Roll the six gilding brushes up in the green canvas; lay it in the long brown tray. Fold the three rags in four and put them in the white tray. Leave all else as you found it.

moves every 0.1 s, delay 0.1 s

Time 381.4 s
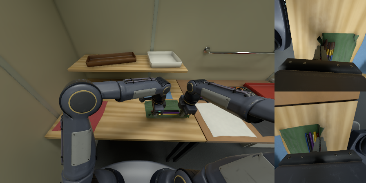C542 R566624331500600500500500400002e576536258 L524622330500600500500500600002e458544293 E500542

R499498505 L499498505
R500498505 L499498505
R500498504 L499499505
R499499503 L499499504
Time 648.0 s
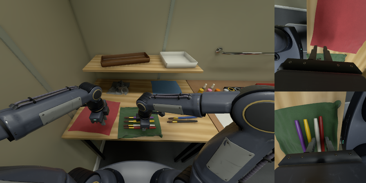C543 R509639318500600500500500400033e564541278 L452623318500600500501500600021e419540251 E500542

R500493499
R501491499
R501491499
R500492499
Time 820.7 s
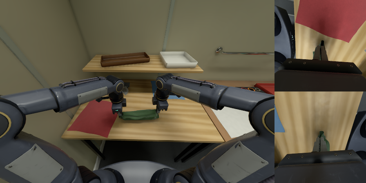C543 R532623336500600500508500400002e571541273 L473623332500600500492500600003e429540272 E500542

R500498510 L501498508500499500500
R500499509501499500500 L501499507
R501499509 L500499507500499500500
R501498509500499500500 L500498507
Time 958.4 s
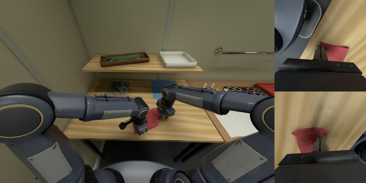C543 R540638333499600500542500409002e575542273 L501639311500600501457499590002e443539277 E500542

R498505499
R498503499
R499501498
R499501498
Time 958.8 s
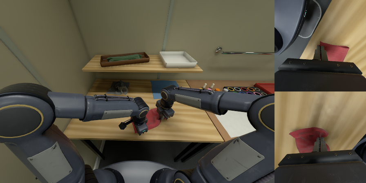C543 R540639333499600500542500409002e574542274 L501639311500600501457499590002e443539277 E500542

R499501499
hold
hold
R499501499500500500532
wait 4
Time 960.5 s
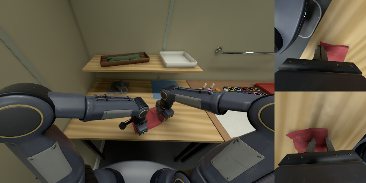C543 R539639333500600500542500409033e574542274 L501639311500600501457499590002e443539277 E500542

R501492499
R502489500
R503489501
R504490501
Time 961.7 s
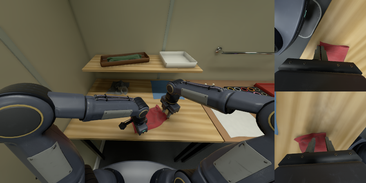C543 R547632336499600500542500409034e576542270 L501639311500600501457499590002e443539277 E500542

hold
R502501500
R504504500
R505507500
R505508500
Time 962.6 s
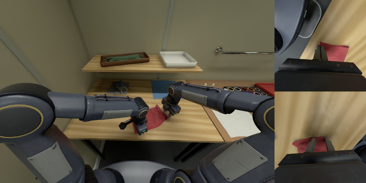C543 R549636336499600500542500409034e576543272 L501639311500600501457499590002e443539277 E500542

R497506498
R497504498
R497503498
R498502498
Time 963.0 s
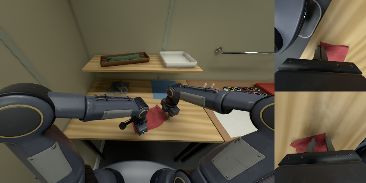C543 R548639336500600500542500409034e576543273 L501639311500600501457499590002e443539277 E500542

R499501499
R499502499
hold
hold
R499502499500500500497
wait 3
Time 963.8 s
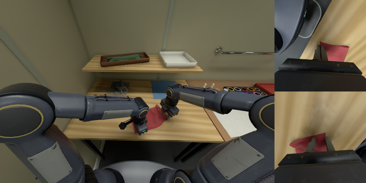C543 R548639336500600500542500409031e576543273 L501639311500600501457499590002e443539277 E500542

R499502499500500500497
hold
R499502499500500500497
hold
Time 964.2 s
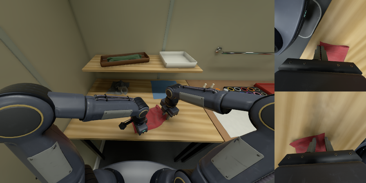C543 R547639336500600500542500409026e576543273 L501639311500600501457499590002e443539277 E500542

R499502499500500501497
hold
R500502499500500500497
hold
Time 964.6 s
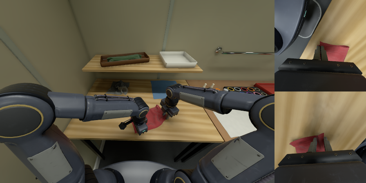C543 R547639336500600500542500409020e576543273 L501639311500600501457499590002e443539277 E500542

R500502499500500500497
hold
R500502499500500500497
hold
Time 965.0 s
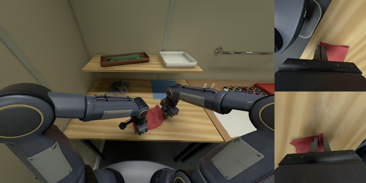C543 R547639336500600500542500409018e576543273 L501639311500600501457499590002e443539277 E500542

R499502499500500500497
hold
R500502499500500500497
hold
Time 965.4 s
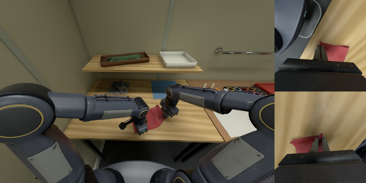C543 R547639336500600500542500409009e576543273 L501639311500600501457499590002e443539277 E500542

R500502499500500500497
hold
R500502498500500500497
hold
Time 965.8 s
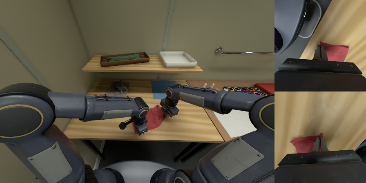C543 R547639336500600501542501409002e576543273 L501639311500600501457499590002e443539277 E500542

hold
hold
R500498497 L498498501500501501500
R500493495499501500507 L496493502
R500483494499502500500 L495484503499502500500
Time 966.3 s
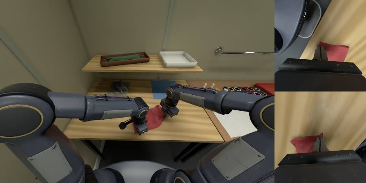C543 R547639335500600500541500409002e576543272 L501638312499600501458499591002e443539277 E500542

R499474494500502500500 L494475503499502499500
R498464496 L493465501
R496457498500499500500 L493457497
R495451499500498500500 L494451495500499500500
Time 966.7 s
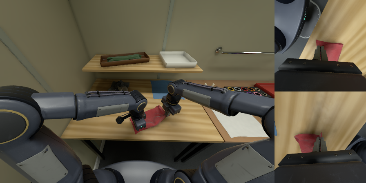C543 R547626334500600500540500408002e576541265 L498626313500600500460500592002e436538271 E500542

R495448499500498500500 L494449494500498500500
R496450498 L496450493
R499455498 L499455492499499501500
R500457496 L500457493
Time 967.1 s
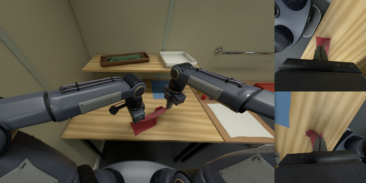C543 R545605333500600500542500409002e576540261 L496605310500600501458500591002e432538266 E500542

R500458494 L500458493
R500461492 L500461492
R500466492 L500465492
R500472493 L500472494
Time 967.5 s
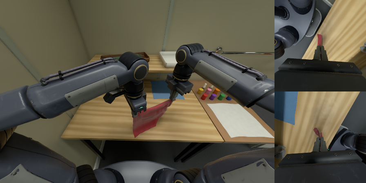C543 R546588331500600500542500409002e576540260 L496588308500600500458500591002e432538264 E500542

R500478493 L500478495
R500486495 L500486496
R500491496 L500491497
R500495498 L500495498
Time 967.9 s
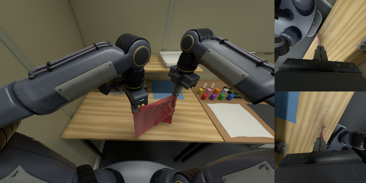C543 R546579329500600500542500409002e576540259 L496579306500600500458500591002e433538264 E500542

hold
hold
hold
hold
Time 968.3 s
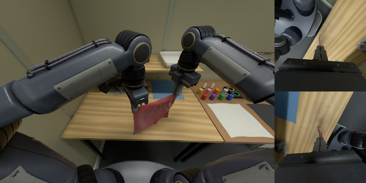C543 R546579329500600500542500409002e576540259 L496578306500600500458500591002e433538265 E500542

hold
hold
hold
hold
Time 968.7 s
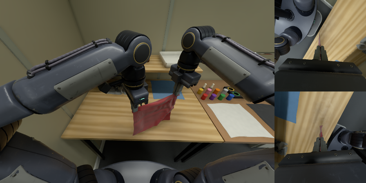C543 R546579329500600500542500409002e576540259 L496578306500600500458500591002e433538265 E500542

hold
hold
hold
hold
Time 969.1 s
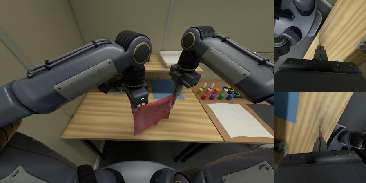C543 R546579329500600500542500409002e576540259 L496578306500600500458500591002e433538265 E500542

hold
hold
hold
hold
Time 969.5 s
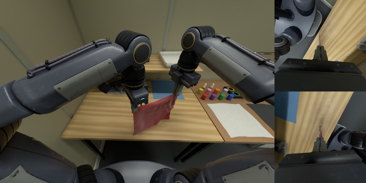C543 R546579329500600500542500409002e576540259 L496578306500600500458500591002e433538265 E500542

hold
hold
hold
hold
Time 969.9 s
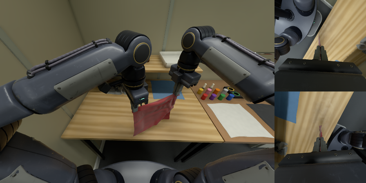C543 R546579329500600500542500409002e576540259 L496578306500600500458500591002e433538265 E500542

hold
hold
hold
hold
R498502502 L498503502
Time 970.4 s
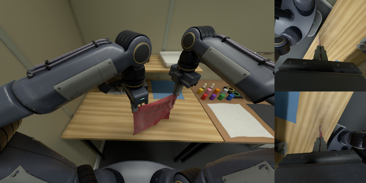C543 R546579329500600500542500409002e576540259 L496578306500600500458500591002e433538265 E500542

R496506506 L496506506
R494511511 L493511511
R492514515 L491515515501500500500
R490517519502500500500 L490517519502500500500
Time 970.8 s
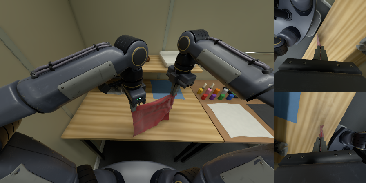C543 R543583333500600500542500409002e575540264 L494583311500600500458500591002e432538265 E500542

R489518522504500501500 L489518522503500501500
R488519524505500502500 L488519524505500502500
R488520524505500503500 L488520524506500502500
R488520524506500503500 L487520524506500503500
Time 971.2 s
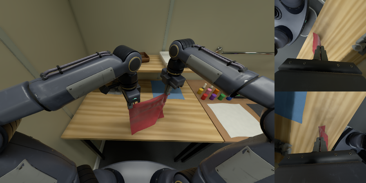C543 R539592344497600506542506409002e573541270 L489592321498600506458493590002e432538266 E500542

R488520524506500503500 L488520524506500503500
R488522523507500503500 L488522524506500503500
R488523523507500503500 L488523523507500503500
R489522522508500503500 L489523521508500503500
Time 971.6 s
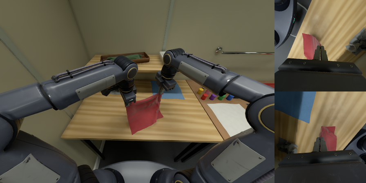C543 R534600353494599513541515410002e573542274 L485600330494599513458485590002e432538268 E500542

R489523522508500504500 L489523521508500504500
R490522520507500504500 L490522521507500503500
R490522520507500503500 L490522520507500503500
R490521519507500503500 L490521519506500503500e507500506
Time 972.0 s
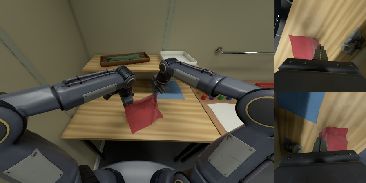C543 R529611364488596525540528413002e572544280 L480611341488596525459472587002e433539271 E500542

R491520518506500503500 L490519518506500503500
R492518516505500502500 L492518516505500502500
R492516515504500502500 L492517514505500502500
R493513512504500502500 L493514512504500502500
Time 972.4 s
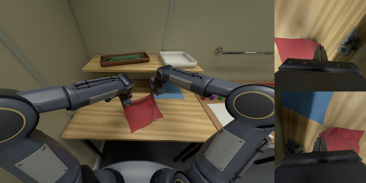C543 R526620371485594532539535415002e571546286 L476620348485593532460464585002e436539274 E500542

R496510509503500501500 L495511509503500501500
R497507505502500501500 L497506506
R498504503502500501500 L498503503502500500500
R499502501 L499501501
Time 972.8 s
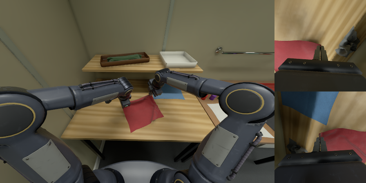C543 R524623374484592535538538416002e570547288 L475623352484592535461462584002e437540276 E500542

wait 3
L500500499
hold
R501498499
hold
hold
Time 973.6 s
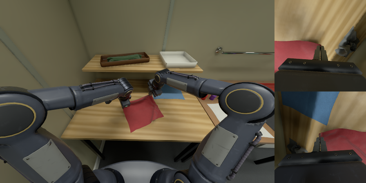C543 R524623375483592535538539416002e570547288 L475623352484592536461461583002e437540276 E500542

hold
R501497496 L501496495
R503494491 L503493490499500500500
R506491484499500499500 L506491483
R509490478498500499500 L508490478498500500500
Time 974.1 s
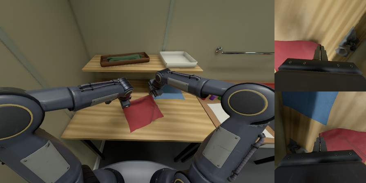C543 R525622372484592535538539416002e571546284 L476622349484592535461462584002e436539273 E500542

R511493475496500498500 L510494475497500499500
R512498473494500497500 L511498474495500497500
R512500473493500497500 L512501473493500496500
R512502473492500497500 L513501473492500496500
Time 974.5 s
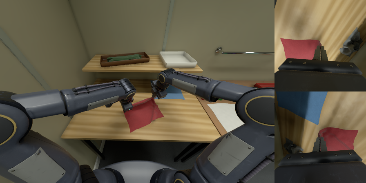C543 R530620362487595529539532414002e574543277 L480620339486594530460467585002e434538270 E500542

R512505473490499495500 L513504473490500496500
R512507473489500494500 L513508473488500495500
R511510475488500494500 L511511475488500494500
R510512478488500494500 L510512478488500494500
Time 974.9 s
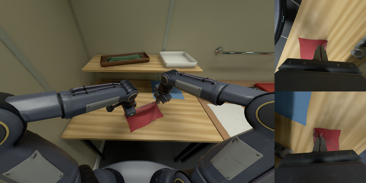C543 R535622350493599515541516410002e574543275 L486623327493599515458484589002e434539270 E500542

R509514481488500494500 L509513481488500494500
R508515483488500495500 L508515483488500494500
R506515487489500495500 L505515487489500494500
R503513492491500495500 L503514492491500495500
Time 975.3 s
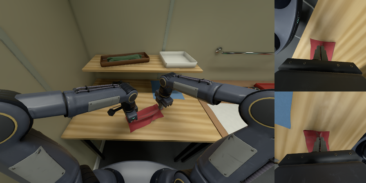C543 R539629343501600497542497409002e573544280 L489629320501600497458503590002e435539274 E500542

R501513496494500497500 L501513496
R500512499 L500512499498500500500
R499510500501500501500 L499511500500500500500
R499509500503500501500 L499510501502500501500
